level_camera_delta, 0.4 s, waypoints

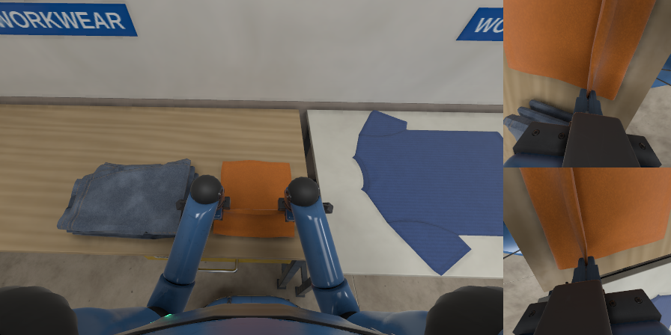R 123 709 318, 0 98 21, 2 -21 98, 5. L -109 709 323, 0 98 21, -2 21 -98, 5. Base. Head 0 55. Camera 1585, 0 82 57, 100 0 0

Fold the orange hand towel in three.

R500499498500500500501 L500499498500500500501 B499500500 E501500
